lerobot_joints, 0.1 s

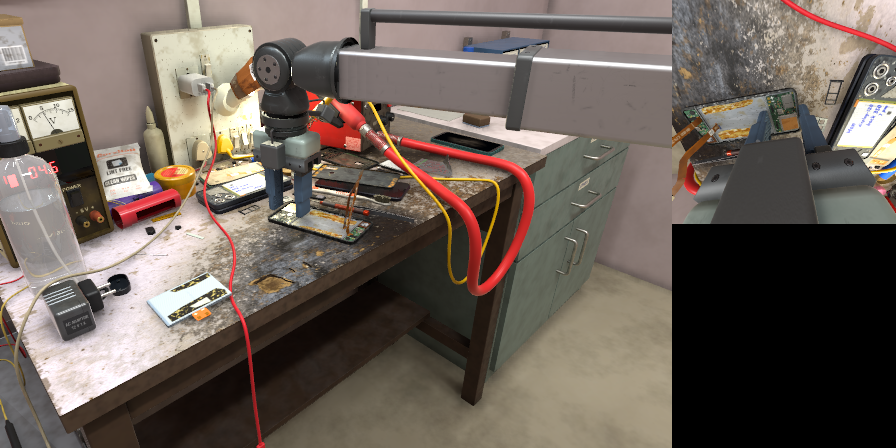R joints -64 90 197 194 0 -89 -88, 447 802 21, 1 2 -100, 47 88 2, 42. Camera -235 701 357, 88 3 -48, 3 -100 -1
{"j1.pos": -63.7, "j2.pos": 89.9, "j3.pos": 196.6, "j4.pos": 194.4, "j5.pos": -0.2, "j6.pos": -88.8, "j7.pos": -88.3, "grip.pos": 45}

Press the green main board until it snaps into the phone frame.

{"j1.pos": -63.7, "j2.pos": 90.0, "j3.pos": 198.9, "j4.pos": 196.8, "j5.pos": 0.1, "j6.pos": -90.0, "j7.pos": -88.0, "grip.pos": 2}
